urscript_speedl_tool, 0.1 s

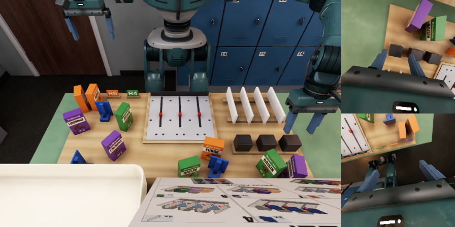R -259 332 626, 0 100 0, -100 0 0, 110. L 371 477 342, -1 97 -24, -100 0 1, 58. Base. Camera 1447, -1 76 65, 100 1 0

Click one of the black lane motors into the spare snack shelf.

speedl(in_tool([0.000, 0.000, 0.000, 0.00, 0.00, 0.00]), a=5) # right
rq_move(0) # right
speedl(in_tool([0.001, 0.002, 0.007, 0.00, 0.00, 0.00]), a=5) # left
rq_move(121) # left
set_base([0.000, 0.000, 0.00])
